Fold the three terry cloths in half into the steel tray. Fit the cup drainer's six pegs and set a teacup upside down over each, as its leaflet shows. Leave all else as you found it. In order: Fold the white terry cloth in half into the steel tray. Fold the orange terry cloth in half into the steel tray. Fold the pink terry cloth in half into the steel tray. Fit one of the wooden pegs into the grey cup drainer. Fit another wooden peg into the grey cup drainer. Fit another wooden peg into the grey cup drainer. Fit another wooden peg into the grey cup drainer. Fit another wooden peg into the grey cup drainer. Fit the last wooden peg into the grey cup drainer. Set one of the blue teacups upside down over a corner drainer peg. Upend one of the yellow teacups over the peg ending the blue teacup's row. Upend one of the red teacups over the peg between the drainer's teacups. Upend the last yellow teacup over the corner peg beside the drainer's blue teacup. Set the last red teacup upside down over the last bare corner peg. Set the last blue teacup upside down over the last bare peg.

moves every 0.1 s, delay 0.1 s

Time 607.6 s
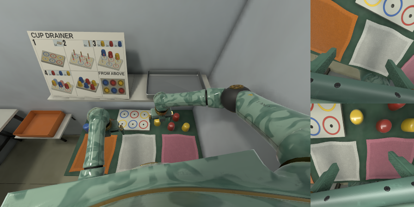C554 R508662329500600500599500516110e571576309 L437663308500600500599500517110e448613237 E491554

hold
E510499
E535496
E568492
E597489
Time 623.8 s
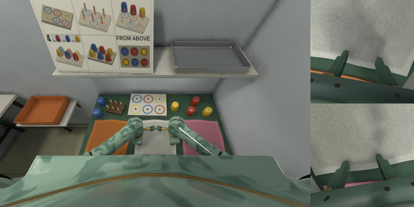C558 R526682296500600500497500600060e575611245 L476682295500600500502500400060e427612244 E500558

R500504500 L500505500
hold
R500500499
R500500499
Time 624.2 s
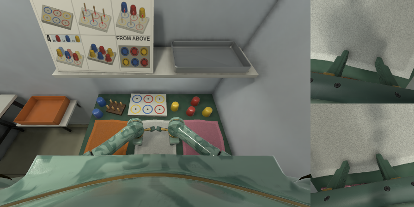C558 R526684296500600500497500600060e575611246 L476684295500600500502500400060e428612245 E500558

hold
R500500500
R500501500 L500501500
R500502500 L500502500
R500502500 L500502500
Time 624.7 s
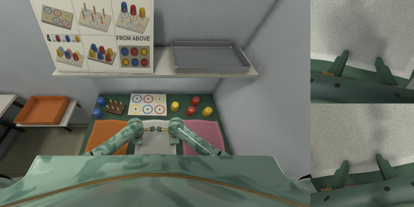C558 R526685296500600500497500600060e575611246 L476685295500600500503500400060e428612245 E500558

R500502500 L500502499
R500502500 L500502499
R500502500 L500502500
R500502500 L500503500
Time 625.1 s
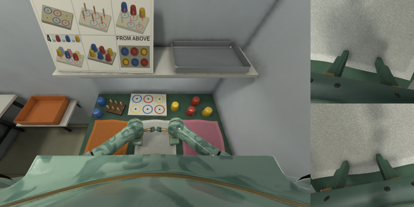C558 R526685296500600500497500600060e575611246 L476686295500600500503500400060e428612245 E500558

L500503500
R500502500
hold
L500502500
R500503500
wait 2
R500502500500500500493 L500502500500500500493
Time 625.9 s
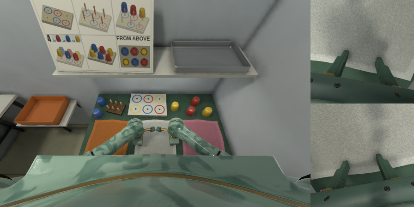C558 R526685296500600500497500600060e575611246 L476686295500600500502500400060e428612245 E500558

hold
hold
hold
R500502500500500500493 L500502500500500500493
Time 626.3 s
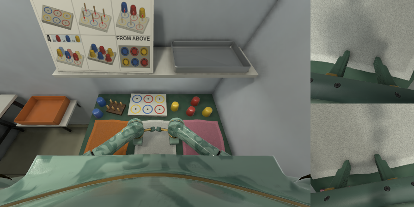C558 R526685296500600500497500600054e575611246 L476686295500600500502500400054e428612245 E500558

hold
hold
hold
R500502499500500500493 L500502500500500500493
hold
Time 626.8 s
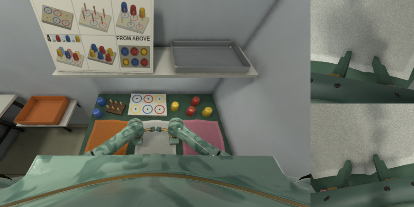C558 R526685296500600500497500600041e574611246 L476686295500600500502500400042e428612245 E500558

hold
hold
R500503500499500500493 L500502500500500500493
hold
R501502500
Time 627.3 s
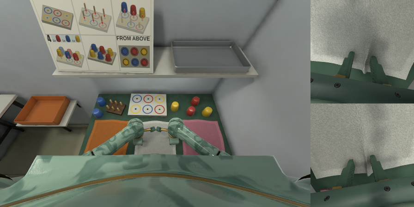C558 R526685296500600500497500600035e574611246 L476686295500600500502500400035e428612245 E500558

hold
R501502499500500500494 L500502500500500500494
hold
R501503499
hold
